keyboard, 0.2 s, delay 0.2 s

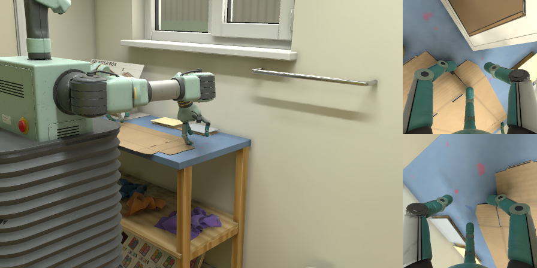R -13 453 1658, 26 92 28, -97 25 8, 73, tips 0 -45 147, 38 22 146, -38 23 147. L -375 457 1962, 35 93 12, 62 -32 72, 62, tips 0 39 147, 34 -17 147, -34 -20 146. Base. Camera 483, 1 26 97, 100 -2 0

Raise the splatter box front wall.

R> d11 s20 z4 L> d13 s22 z2 index 0 -1 -1
